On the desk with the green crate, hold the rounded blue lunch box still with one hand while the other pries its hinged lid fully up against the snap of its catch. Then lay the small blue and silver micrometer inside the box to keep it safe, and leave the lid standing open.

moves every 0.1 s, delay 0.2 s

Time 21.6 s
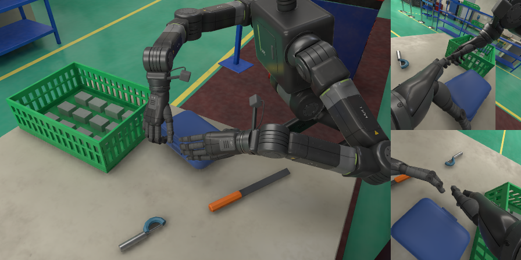C541 R478659429540591515448536423000t565595580i523581605m504585611r486578606l468569591e489613518 L505655420475557579596500530096t515536606i521371607m504370608r487370605l470377586e616652389

hold
hold
R502501502 L501501500
L501502501
hold
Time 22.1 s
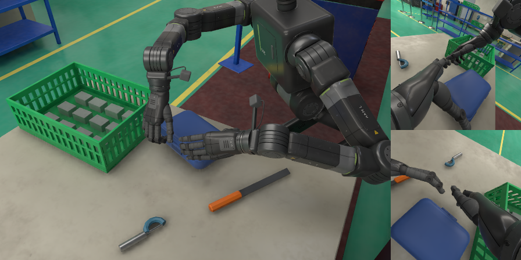C541 R478659429539591515447535423000t565595580i523581605m504585611r486578606l468569591e489613519 L505655420476557579596500529096t515536606i521371607m504370608r487370605l470376585e616652389

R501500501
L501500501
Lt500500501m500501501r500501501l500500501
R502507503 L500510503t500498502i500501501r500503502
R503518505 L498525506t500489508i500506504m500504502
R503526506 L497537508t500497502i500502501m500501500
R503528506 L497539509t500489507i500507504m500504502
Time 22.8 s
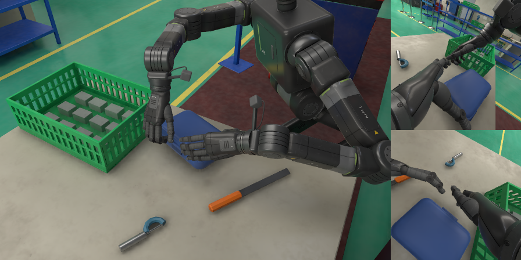C541 R479661430539591515447535423000t565595580i523581605m504585611r486578606l468569591e488615520 L505658420476557578596500529096t515535607i521371607m504371609r487371606l470377586e616654390

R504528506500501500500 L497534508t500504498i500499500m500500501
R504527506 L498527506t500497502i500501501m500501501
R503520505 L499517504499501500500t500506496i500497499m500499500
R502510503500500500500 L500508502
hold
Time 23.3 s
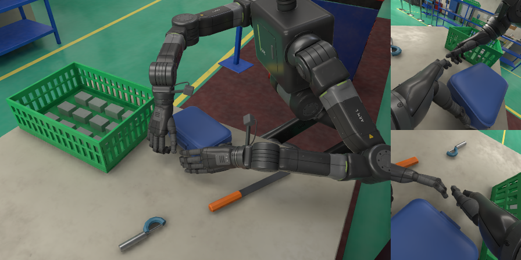C541 R480675432540591515447536423000t565595580i523581605m504585611r486578606l468569591e487622523 L503675424476557579596500529096t515529612i521375610m504373611r487372607l470377586e616659394

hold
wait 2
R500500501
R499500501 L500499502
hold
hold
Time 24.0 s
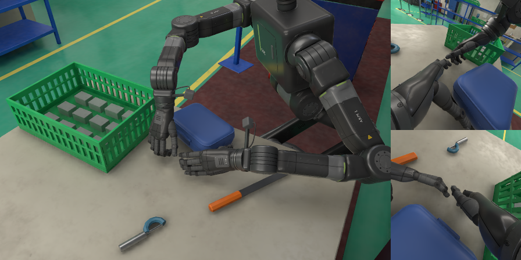C541 R480676433540591515447536423000t565595580i523581605m504585611r486578606l468569591e487622523 L503675424477557578596500528096t515533609i521373610m504373611r487372607l470377586e616659393

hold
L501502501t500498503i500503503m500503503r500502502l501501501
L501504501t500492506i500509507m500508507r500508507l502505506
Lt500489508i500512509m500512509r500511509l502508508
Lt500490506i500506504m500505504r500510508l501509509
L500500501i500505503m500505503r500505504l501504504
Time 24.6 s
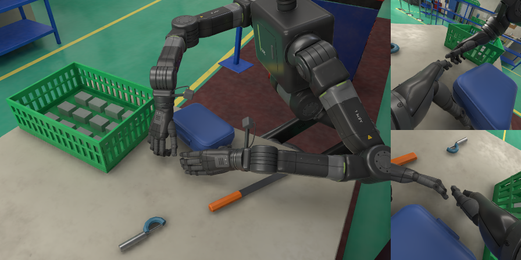C541 R480676433540591515447536423000t565595580i523581605m504585611r486578606l468569591e487622523 L503676424477557578596500528096t515526614i521381616m504380617r487379613l471381591e616659394

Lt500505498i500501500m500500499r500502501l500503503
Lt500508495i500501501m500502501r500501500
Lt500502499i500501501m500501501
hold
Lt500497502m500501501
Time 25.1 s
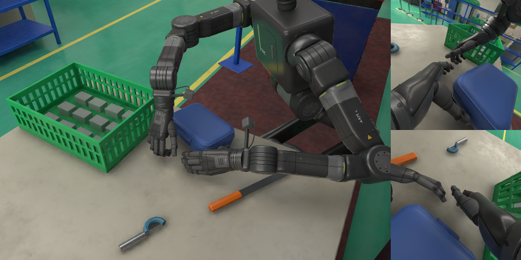C541 R480676433540591515447536423000t565595580i523581605m504585611r486578606l468569591e487622523 L503676424477557578596500528096t515526615i521385619m504384620r488385617l472387596e616659394

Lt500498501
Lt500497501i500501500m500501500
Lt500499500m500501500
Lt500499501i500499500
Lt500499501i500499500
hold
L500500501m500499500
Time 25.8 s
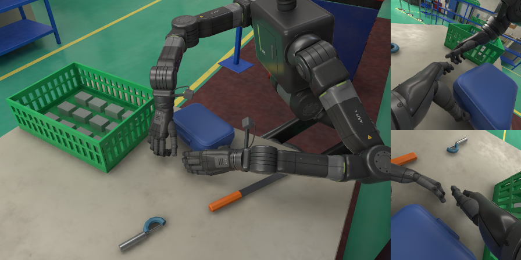C541 R480676433540591515447536423000t565595580i523581605m504585611r486578606l468569591e487622523 L503676424477557578596500528096t515522618i521385619m504386620r488385617l472387596e616659394

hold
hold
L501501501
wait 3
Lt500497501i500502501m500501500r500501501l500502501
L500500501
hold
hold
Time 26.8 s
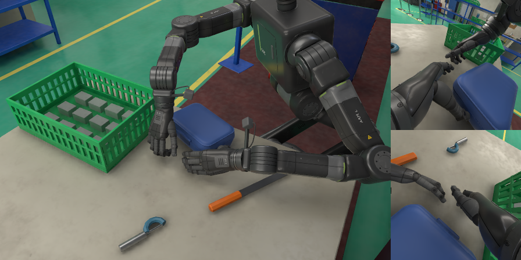C541 R480676433540591515447536423000t565595580i523581605m504585611r486578606l468569591e487622523 L503676424477557579596500528096t515519619i521387620m504385620r488385617l472389598e616659394

hold
R503500505 L502500498t501500500i500499499m500499499r500499499l500498499
R506500509500501500500 L505500497t499506498i500493495m500494496r500494496l499494496
R507500512 L508500504t500513493i500488491m500489492r500489492l499490491
R507501512500501500500 L510500512500501500500t502514491i500487491m500488492r500489492l499493493
R507501512500501500500 L510500515500502500500t501509492r500492493l500495495
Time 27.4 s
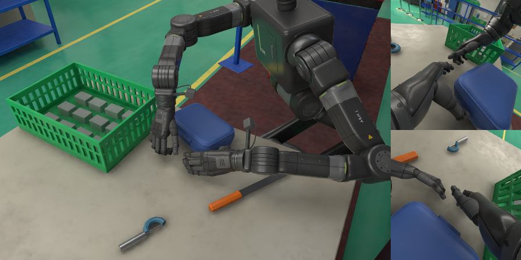C541 R482676435540591515446536424000t565595580i523581605m504585611r486578606l468569591e485622526 L505676424477557579596500528096t514525617i521381616m504380616r488380614l471384593e618659395

R507501511500501499500 L510500515t500503495l499496496
R507500511500501499500 L509500515500502500500
R508500511 L508500515
R507500511501501500500 L503500514l500499499
R507501510501501500500 L499501512
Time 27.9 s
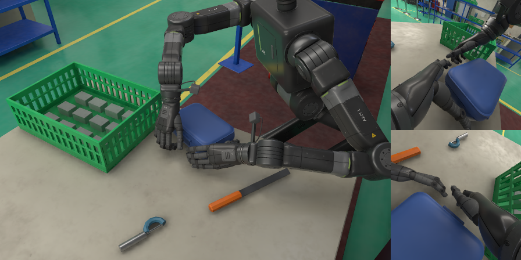C541 R486676441541590514445536425000t565595580i523581605m504585611r486578606l468569591e482621532 L510675431479557579597500526096t515533609i521373610m504372611r487372607l470378587e621659397

R504501507500501500500
hold
L500500501
hold
hold
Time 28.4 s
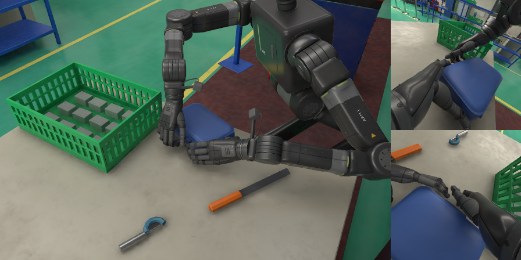C541 R487676443541590514444537426000t565595580i523581605m504585611r486578606l468569591e481621535 L509675434479557579597500525096t515533608i521373610m504372611r487372607l470377586e621659396

L500502501t500499502i500504503m500504503r500502502l501503503
L500504501t500493506i500510507m500509507r500507506l502508508
Lt500491508i500510508m500510508r500508507
Lt500499501i500499499m500498498r500505504l501503503
Lt501504497i500497498m500497497r500502502
Lt501500500i500501500m500499499r500505504l500504503
Li500503502m500503502l500504503
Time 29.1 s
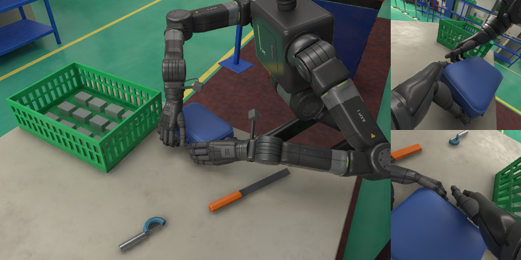C541 R487676443541590514444537426000t565595580i523581605m504585611r486578606l468569591e481621535 L509676434479557579597500525096t515529613i521379615m504378616r488380613l472384593e621660397

Lt500497502l500503503
Lt500498501i500504503m500504503
Lt500496502i500505503m500505503
Lt500495503i500502502m500505504
Lt500495503i500499499m500503502
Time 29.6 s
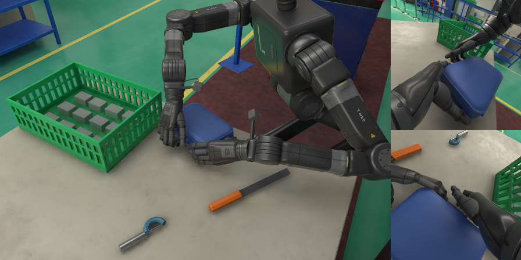C541 R487676443541590514444537426000t565595580i523581605m504585611r486578606l468569591e481621535 L509676434479557579597500525096t515527614i521382617m504381618r488384617l472387596e621660397

Lt500498501i500502501m500499499r500504502l500504503
Lt500500499
R501501501 Lt500501499i500504502
R503501504
R505502507500499500500 Li500503501
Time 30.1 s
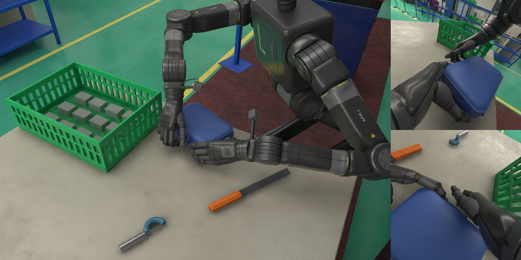C541 R487676443541590514444537426000t565595580i523581605m504585611r486578606l468569591e481621535 L509676434479557579597500525096t515524616i521382617m504383619r488388619l472391599e621660397

R506502509
R506501509500499500500
R504496506
R502491502
R501486501
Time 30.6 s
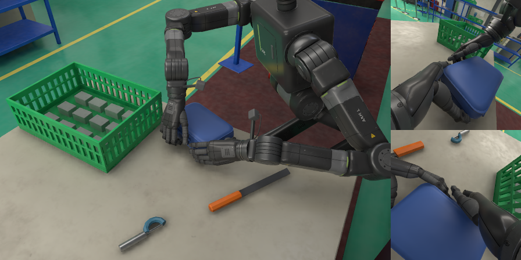C541 R489676447540590514445537425000t565595580i523581605m504585611r486578606l468569591e480621538 L509676434479557579597500526096t515525615i521383617m504383618r488388619l472391599e621660397

R502482502
R503476504498499501500
R506472507496498502500
R510467511493496504500i500499499
R515463515490494506500
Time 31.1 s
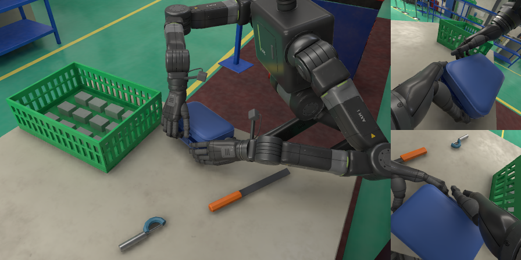C541 R490667447540591513445535424000t565595580i523581605m504585611r486578606l468569591e479615540 L509676434479557579597500525096t515525615i521384618m504383618r488388619l472391599e621660397

R520464519488494507500i499499500
R524467523487494507500
R527473526488493506500
R529479527489493506500
R529486526489494506500i501500500
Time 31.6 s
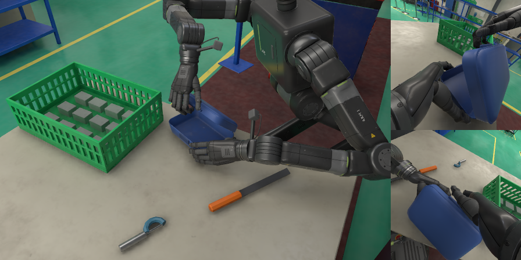C541 R499649456528596498451513414000t565595580i523580605m504585611r486578606l468569591e476608556 L509676434479557579597500525096t515525615i521384618m504383618r488388619l472391599e621660397

R526491524490495505500
R519492518492496504500
R510490510494497503500
R493484494497498502500
R479479482
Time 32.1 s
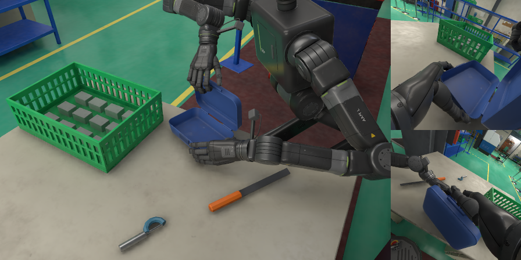C541 R511642466519597483459493409000t565595580i523580605m504585611r486578606l468569591e476608568 L509676434479557579597500525096t515525615i521384618m504383618r488388619l472391599e621660397

R482484484
R493494495
hold
hold
hold
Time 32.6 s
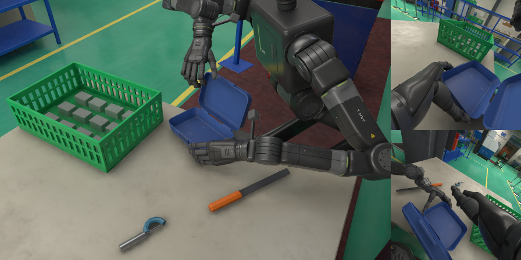C541 R505635461519597483460491409000t565595580i523580605m504585611r486578606l468569591e476605565 L509676434479557579597500525096t515525615i521384618m504383618r488388619l472391599e621660397

hold
R501502500
hold
R501502501
hold
hold
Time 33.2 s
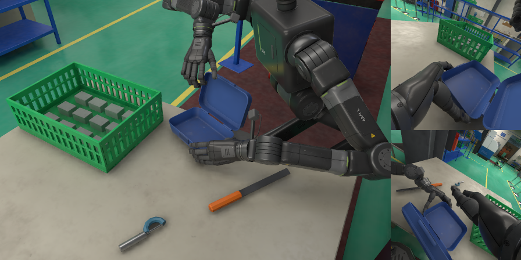C541 R505635461519597482460491409000t565595580i523580605m504585611r486578606l468569591e476605565 L509676434479557579597500525096t515525615i521384618m504383618r488388619l472391599e621660397

hold
R498497509500503500500 L501499501i500500501
R495492519501506500500 Li500500501
R493486531503510501500 L500498501t500501499i500499499m500499499r500499499l500499499
R491483539504513502500e507475530 L500497501t500502498i500499498m500498498r500498499l500498498
R490482542504515502500e510473532 L501490499t500503498i500497497m500497498r500497498l500497498
